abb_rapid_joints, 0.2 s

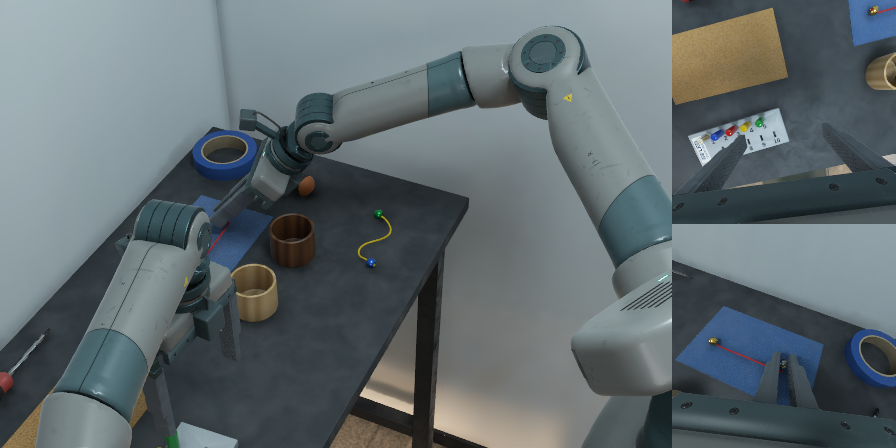R joints -65 135 46 82 104 -28 12, 831 -355 836, 61 23 -76, 34 -94 0, 14. L joints 99 13 -84 86 -81 98 -105, 613 -11 901, 0 0 -100, 0 -100 0, 128. Torso joints 521. Camera 21 600 1907, 39 -63 -66, -86 -51 -2
T_ROB_R: MoveAbsJ [-65.4,135.2,46.4,82.0,103.8,-28.1,12.1], vmax, fine, tool0;
T_ROB_R: g_MoveTo 14.0;
T_ROB_L: MoveAbsJ [99.4,12.7,-84.2,86.3,-81.4,98.4,-105.4], vmax, fine, tool0;
T_ROB_L: g_MoveTo 128.0;
Set_torso [520.7];

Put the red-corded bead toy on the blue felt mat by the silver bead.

T_ROB_R: MoveAbsJ [-66.1,134.9,44.6,80.6,106.5,-26.2,8.6], vmax, fine, tool0;
T_ROB_R: g_MoveTo 0.2;
T_ROB_L: MoveAbsJ [99.4,12.9,-84.2,86.5,-81.4,98.4,-105.3], vmax, fine, tool0;
